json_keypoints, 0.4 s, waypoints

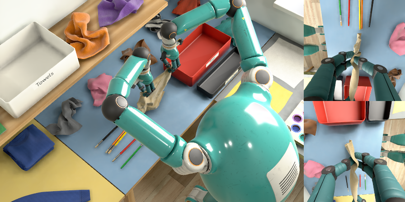R 462 -129 217, -3 1 -100, -100 1 3, 0, tips 0 -5 143, 12 6 145, -12 6 145. L 466 44 216, -1 0 -100, 100 0 -1, 0, tips 0 5 143, 12 -8 145, -12 -7 146. Base. Camera -264 768 1614, 39 -41 -82, -76 -65 -4
{"right": {"points": [465.7, -130.2, 337.2, 472.3, -129.3, 216.9, 452.3, -129.1, 217.5], "thumb": [0.0, -5.0, 143.2], "index": [11.5, 6.5, 144.9], "middle": [-11.5, 6.4, 145.0]}, "left": {"points": [467.0, 43.5, 335.9, 475.6, 43.5, 215.8, 455.6, 43.6, 216.1], "thumb": [0.0, 5.0, 143.2], "index": [11.5, -8.0, 145.3], "middle": [-11.5, -7.4, 145.6]}, "base": [0.0, 0.0, 0.000]}

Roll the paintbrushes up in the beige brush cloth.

{"right": {"points": [428.7, -130.3, 373.7, 434.9, -129.5, 253.4, 414.9, -129.3, 254.1], "thumb": [0.0, 3.9, 138.4], "index": [11.5, -2.1, 141.1], "middle": [-11.5, -2.6, 140.9]}, "left": {"points": [429.8, 43.2, 372.4, 438.2, 43.3, 252.3, 417.8, 43.4, 252.6], "thumb": [0.0, -2.5, 139.9], "index": [11.5, -1.8, 142.8], "middle": [-11.5, 0.6, 142.5]}, "base": [0.0, 0.1, 0.000]}
